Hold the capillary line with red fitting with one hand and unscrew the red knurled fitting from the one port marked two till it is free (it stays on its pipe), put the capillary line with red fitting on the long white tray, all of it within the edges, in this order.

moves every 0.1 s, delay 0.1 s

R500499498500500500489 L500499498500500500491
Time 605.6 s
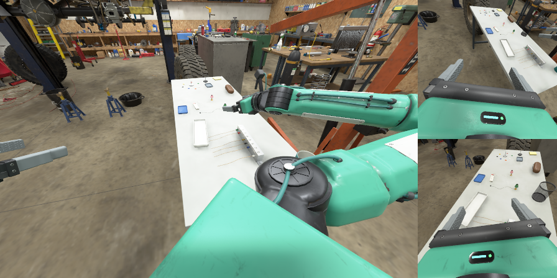C540 R531571397452542577581488557110e633537302 L411553307519544588598498479110e368597206

R499500500496503503500 L510502504501501500500
R497502503489507507487 L524506514502503499491
R495506505483511510500 L536510523502505499500
R495509505480513511488e495504524 L541513526502506499492
R496511504480515512500e494508525 L543513526503507499500
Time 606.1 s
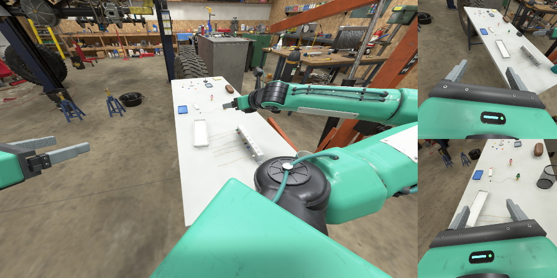C540 R529573399456553573589511545075e631537309 L424557316525541587596498473084e372601216

R497511503479517513489 L544513525504507499491
R497512501479519512500 L543512525504506499500
R497512500479520511489 L543513526503506499492
R498513501480521511500 L543514527503506499500
R499513501481522510488 L543514526503506499491
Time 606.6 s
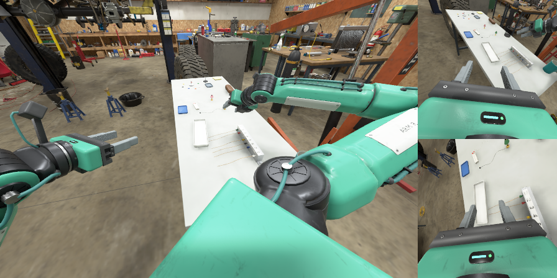C540 R527581401466570562591542502053e627539321 L447565331536536586592498462067e384607231

R499513500482522509500e490508524 L543513526503507499500
R499513499482523508489 L542513526503507499491
R499513499483524508500 L541514526503506499500
R499513500483525507489 L541515526503506499492
R500513500484525506500 L541515526503506499500
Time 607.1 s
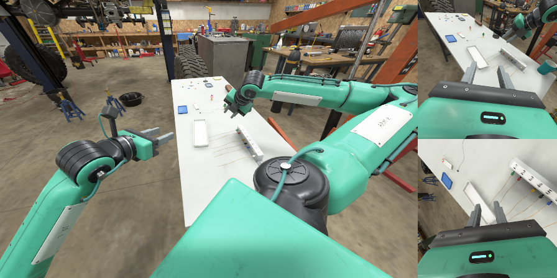C540 R526589401478585548572548449019e621542333 L470573346547531583587498451041e397612244

R500513499485526505500 L540515527503506498491
R500512498486526504500 L540515527503506498500
R499512498487525504500 L540516527503506499500
R500509499491519502500e491509514 L529512519503505499500e513494515
L513505508e490482508
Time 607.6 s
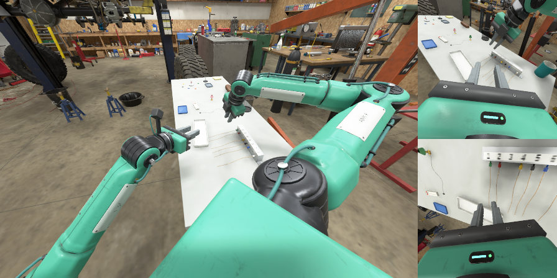C540 R526596401489594533537535414019e615545342 L490581360557526578581499442032e410613253

Le476472504
Le474467503
Le477466503
Le480466503
R500501499499503500500 L505502502500501500492e488469506
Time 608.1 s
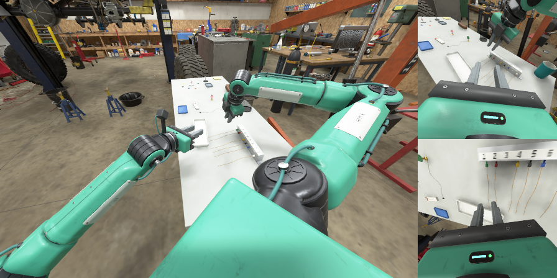C540 R526595401490594533536535414019e615546343 L491581361557525578581499441032e398597255

R500504499496510501500 L519509513501503500500e507483514
R500506499494514501500 L532516524502505500500e524494522
R500504499496510501500 L537520528502504500500e532499524
L533520527501502499500e532499522
L526517521501501499500e528501517
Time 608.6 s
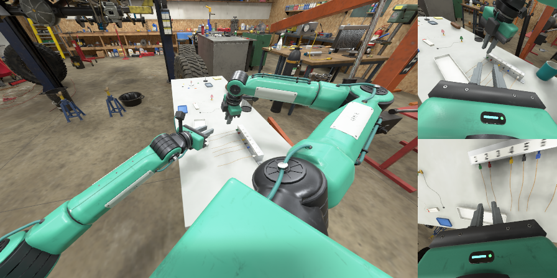C540 R526598401493596528522529407019e613547345 L506590373562523575577500437024e408593264

R500498498 L517513514
L508507507
hold
hold
hold
hold
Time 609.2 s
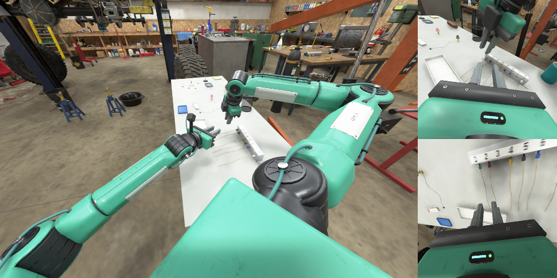C540 R526598401493596528522529407019e613547345 L510594377562522575577500436024e414593268

L501498498
R501498497 L501497497
hold
hold
R500498499
hold
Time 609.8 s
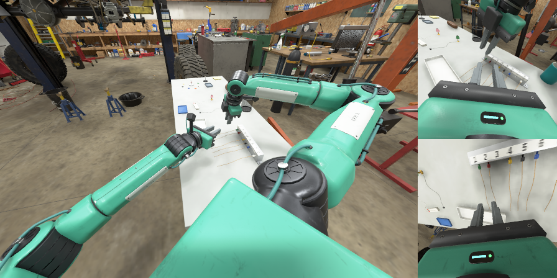C540 R526597401493596528522529407019e613547345 L510593377562522575577500437024e414594268

R500499499 L500500499
R500504498e499506502 L501505498e501504501
R500513498e499515502 L501512498e501512501
R500520499e499520501 L500520499e501519501
R500524499e499521501 L500525499e501522501
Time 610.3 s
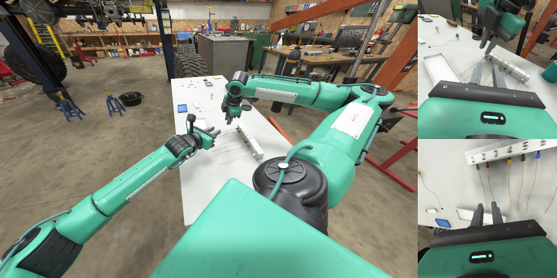C540 R526598401493596528522529407019e613547345 L510594377562522575577500437024e414594268

R500525499e499522501 L500525498e501523500
R500521498e499521501 L500521498e501521501
R500519498e499522501 L500520498e501520501
R501519499e499522501 L501519498e501519501
R501517499e499521501 L501516499e501517502
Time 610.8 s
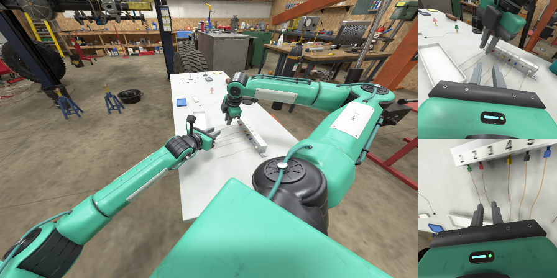C540 R526599401493596528522529407019e613547345 L510595377562522575577500437024e414594267

R500511499e499520501 L500511499e501514503
hold
hold
hold
hold
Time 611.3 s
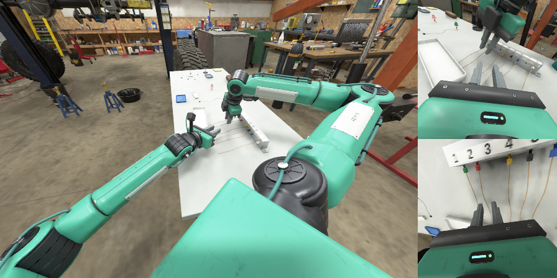C540 R526597401493596528522529407019e613547345 L510593377562522575577500436024e414593268

hold
R493508501500495500492
R487516503500491500500
R488517504500493500500
R493513504
R497509502
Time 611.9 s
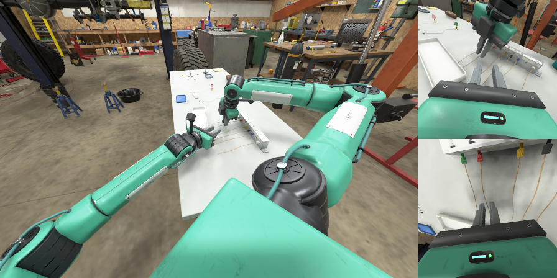C540 R522603403491596528530529409011e611548348 L510594377562522575577500437024e414593267

R499507500
hold
R500500499
hold
R500499499500500500489
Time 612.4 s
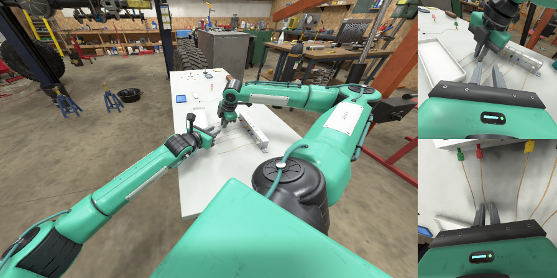C540 R521606404491596528530529409011e610549349 L510593377562522575577500437024e414594268

hold
hold
hold
hold
hold
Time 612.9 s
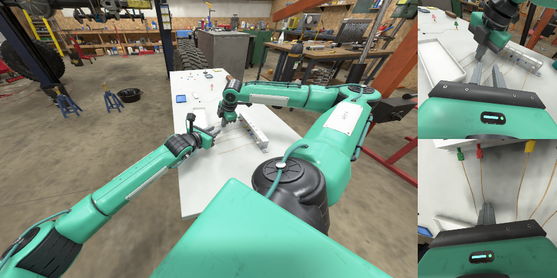C540 R521607404491596527530529409000e610549349 L510593377562522575577500437024e414594268

hold
R501490495500494503500
R503482492499488505500
R505481490498486506500
R505485491497486506500 L501499498
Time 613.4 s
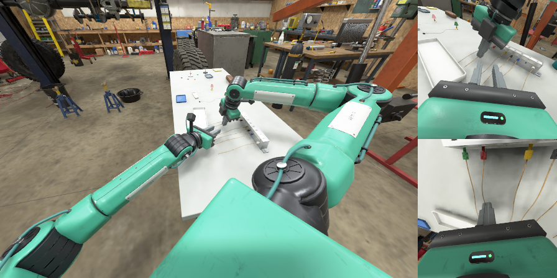C540 R522602402483595525539530413000e613547346 L510593377562522575577500436024e414594268

R506490492497486506500
R505493492497486506500
R504496490496486506500
R505498490496486505500
R505499492496486505500
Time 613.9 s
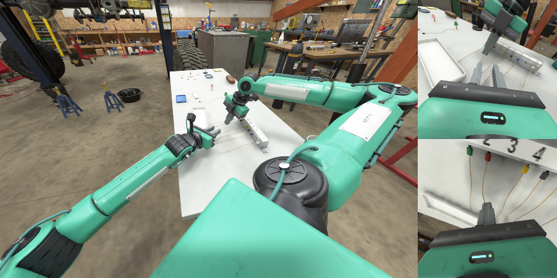C540 R525598397467594511559530425000e619544337 L510594377562522575577500436024e414594268

R505499492496487505500
R503498494498492503500
hold
hold
hold
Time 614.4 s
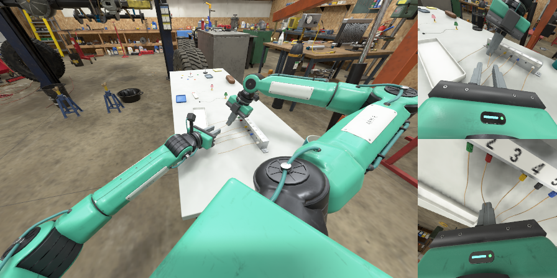C540 R526598395461592504567531432000e620544335 L510594377562522575577500436024e414594268

hold
R501499499
L504500502500501501496
L511504508499503501500
L515505512499504501500
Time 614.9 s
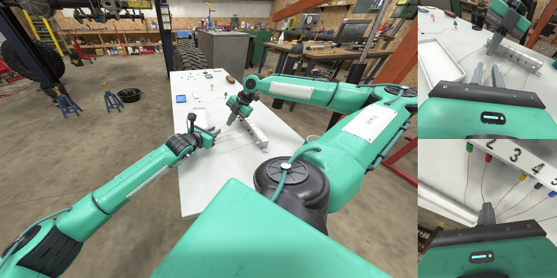C540 R526598395461592504567531432000e620544335 L512594378563523574576500436020e414593268

L513504510499503501500
R500499499 L506502505
L502500501
hold
hold
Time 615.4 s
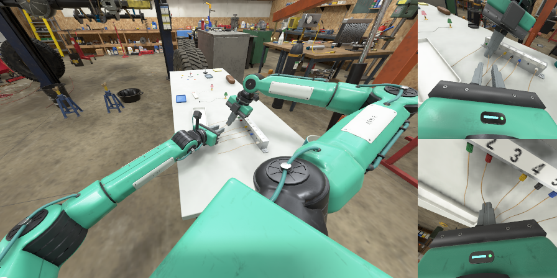C540 R526598395461592504567531432000e620544335 L516596382565524572574500433020e418585273

L501499498501500500480
hold
hold
hold
hold
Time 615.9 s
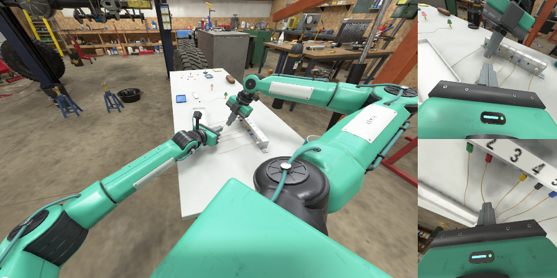C540 R526598395461592504567531432000e620544335 L516596382565524572574500433000e418585273

hold
R500499499500500500515
hold
hold
hold
R503495499500501500506e501505500
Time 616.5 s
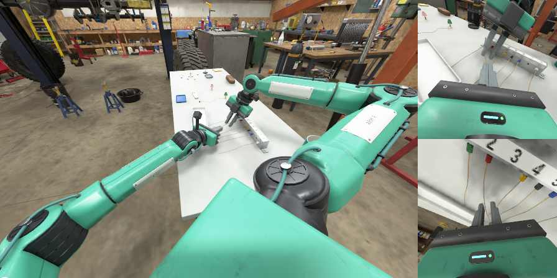C540 R526598395461592504567531432015e620544335 L516596382565524572574500433000e418585273

R507489500501502499500e503504497
R510487502502505497500e502497496
R511489503504511493500e501494497
R511491504506515490500
R511493505507516490500
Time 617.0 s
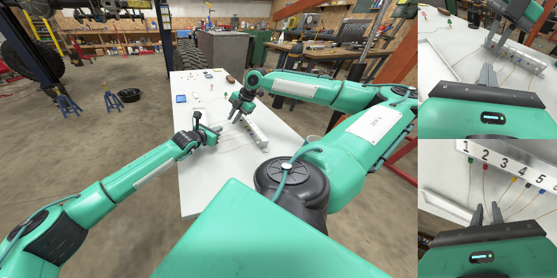C540 R531594397471595514558529424021e621543334 L516596382565524572574500433000e418585273

R512494506508517489500
R513495507508518489500
R513496507507517489500
R513497507507517490500
R513498506507517490500
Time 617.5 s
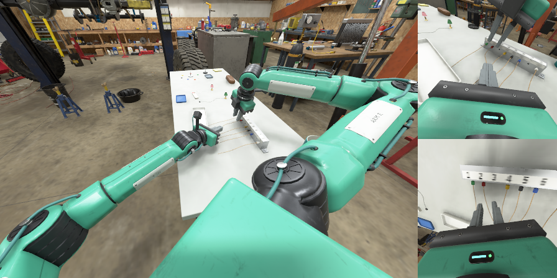C540 R538592401497595531538530412021e619540336 L516596382565524572574500433000e418585273

R513498506507516489500
R512500507506514490500
R512503507505511493500
R510504505503507496500
R505501501
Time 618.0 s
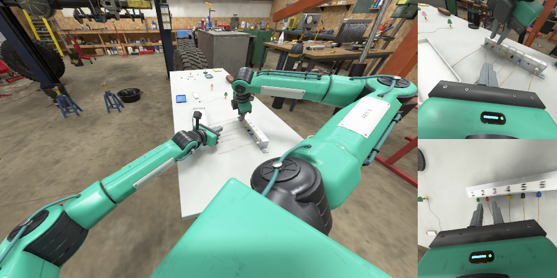C540 R544593405518591538522534408021e616540340 L516596382565524572574500433000e418585273

hold
hold
R500499499
hold
R500500499502500500500
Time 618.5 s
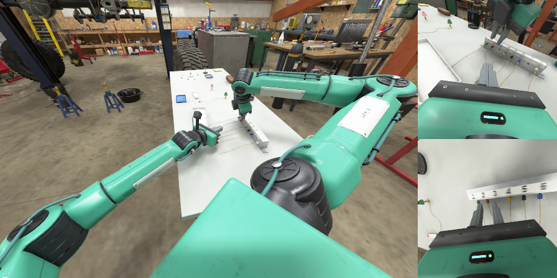C540 R544593405519590538521534408021e615540340 L516596382565524572574500433000e418585273

R500506500508500502500
R499513502515500504500
R499515504518499506500
R499514505518499506500
R500512505512499504500e502501496
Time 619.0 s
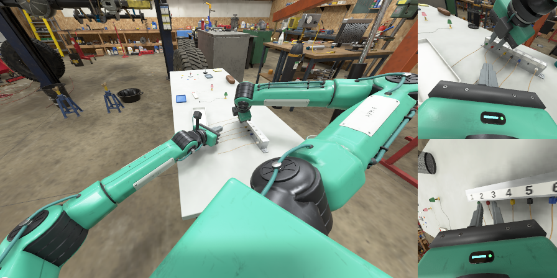C540 R544600407513579559519557420021e618536335 L516596382565524572574500433000e418585273

R499510505506499502479 L500499499
R500505503
R500501500
hold
hold
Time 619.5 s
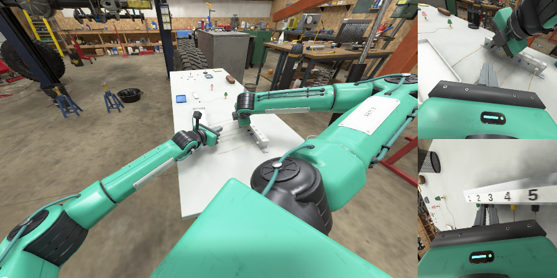C540 R544603409511576564518561423008e618537335 L516596382565524572574500433000e418585273

Re498493501
Re494484502
R501500499500501500500e493481502
Re491479502
Re490478502
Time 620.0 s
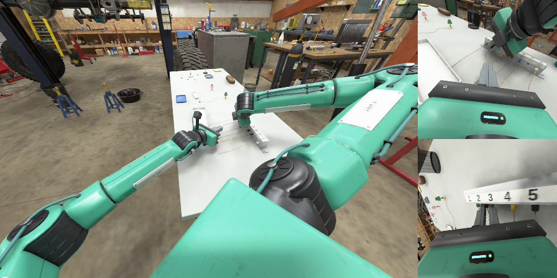C540 R544603409512576564518562423008e617532336 L516596382565524572574500433000e418585273

Re489478502
Re489478502
Re487477502
Re486476502
Re484476502
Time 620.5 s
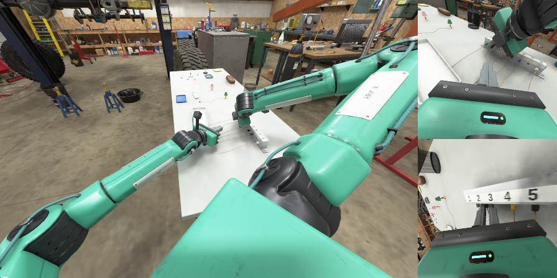C540 R544602409512576564518562423008e611519336 L516596382565524572574500433000e418585273

Re483476503
Re481476503
R501501498498500499500e480477503
R502501498491500497500e480481504
R502502498484501496500
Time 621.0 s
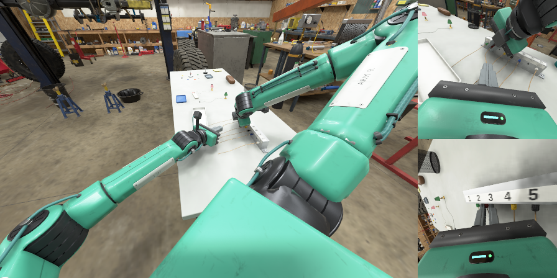C540 R544602409513579560519557420008e600504336 L516596382565524572574500433000e419585273

R502502497481501496500
R502501497481500496500
R502501498481500495500
R502501498481500495500
R502500497481499495500
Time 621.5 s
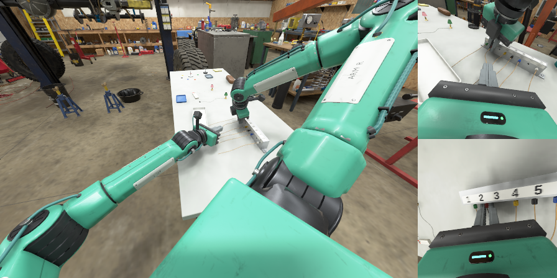C540 R544603409520594529522525405008e594503342 L516596382565524572574500433000e419585273

R502500498481499496500
R502500498482500496500
R502500498482500495500
R502500498481500495500
R502500498481500495500
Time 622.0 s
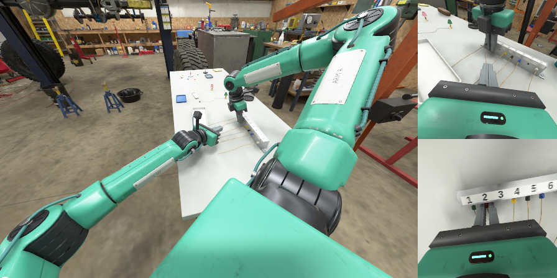C540 R544603408528596495522489403008e590511352 L516596382565524572574500433000e419585273

R503499499482500496500
R503499499484499496510
R503499499490499498506
hold
R500498498500500500500
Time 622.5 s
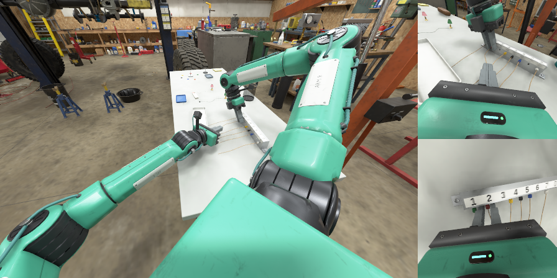C540 R544603407532591473522465409014e585517358 L516596382565524572574500433000e418585272

R499498498503500500500
R499499500511500502500e507492491 L500499498
R500499500519500504500
R500497499522500505500
R499496499521500506500
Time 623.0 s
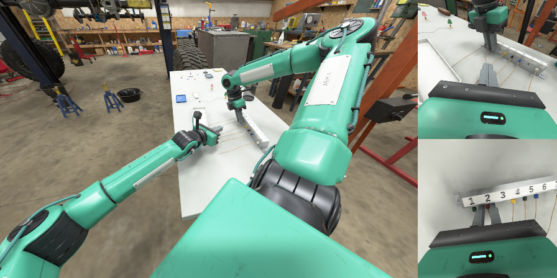C540 R544603408528596495522488403014e590511352 L516596382565524572574500433000e418585273

R499497499512500504500
R499498499504500501500
hold
L500499499
hold
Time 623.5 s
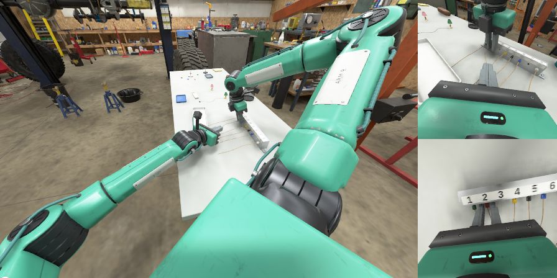C540 R544602408525597506522500403014e592509348 L516596382565524572574500433000e419585273

hold
hold
R500499496 L500499498
R500499494
R501502495e497499502
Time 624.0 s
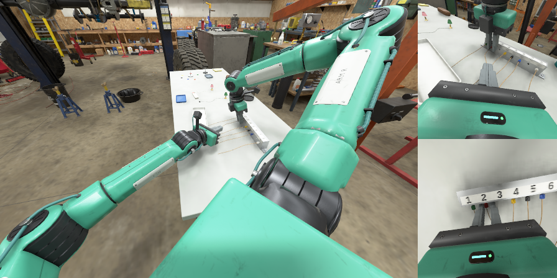C540 R544602407525597506522500403015e592509348 L516596382565524572574500433000e418585273

R501507496
R501511497
R500512498
R500508502
R499502506
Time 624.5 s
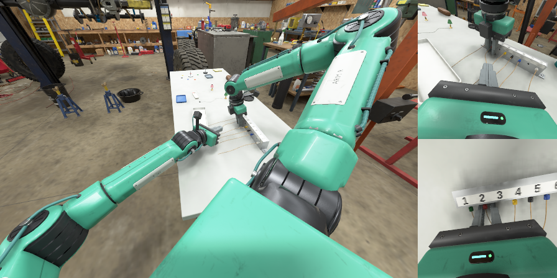C540 R544607408525597506523500403014e592510350 L516596382565524572574500433000e418585273

R499495506
R499490502
R499486502
R499485501
R500489496
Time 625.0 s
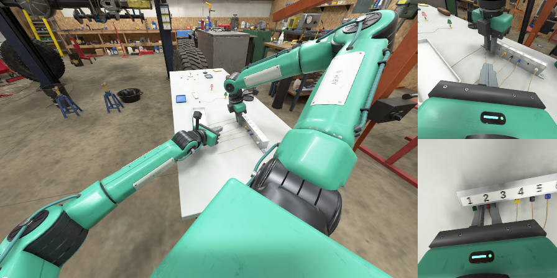C540 R543604409525597505522500403016e591510350 L516596382565524572574500433000e418585273

R502495491
R502502492
R501507496
R501511497
R501511498
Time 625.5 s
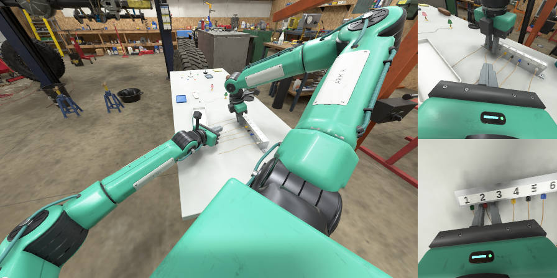C540 R544605407525597506523500403015e592510349 L516596382565524572574500433000e418585273

R499507502
R498501507
R499495506
R499491503e497497500
R500486502
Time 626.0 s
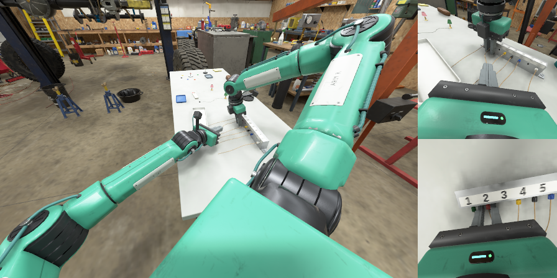C540 R543606409525597505522499402016e591511350 L516596382565524572574500433000e418585273

R499485501
R500489499
R500493496
hold
hold
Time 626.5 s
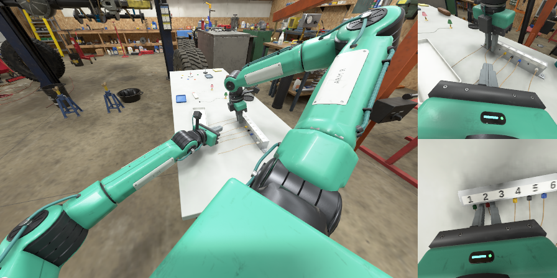C540 R543602408525597506522500403014e592509348 L516596382565524572574500433000e418585273

hold
hold
hold
hold
R501498498
hold
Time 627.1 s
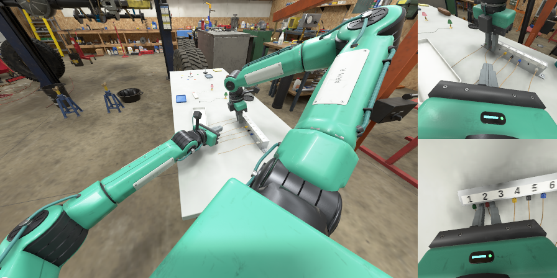C540 R543602408525597506523500403014e592509348 L516596382565524572574500433000e418585273

hold
hold
R500500499509500502500
R501501500518500504500
R501500499522500505500
